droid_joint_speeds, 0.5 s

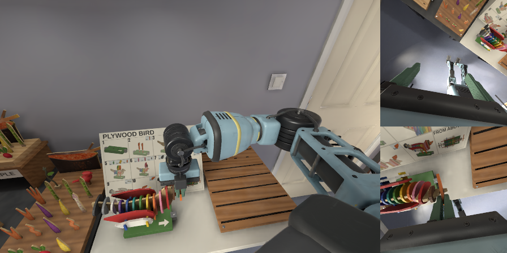R joints 103 40 -91 114 -94 88 -86, 422 -158 159, 0 0 -100, -34 -94 0, 5. L joints 7 132 38 111 137 -94 41, 344 304 460, 0 0 -100, 0 -100 0, 110. Torso joints 477. Base. Head -28 32. Camera 143 -43 599, 74 -40 -53, -48 -88 0

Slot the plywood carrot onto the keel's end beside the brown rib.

[-0.01, 0.00, -0.01, 0.01, -0.03, -0.01, 0.01, 1.00, 0.00, 0.00, 0.00, 0.00, 0.00, 0.00, 0.00, 0.00, 0.000, 0.000, 0.000, 0.000, 0.00, 0.00]
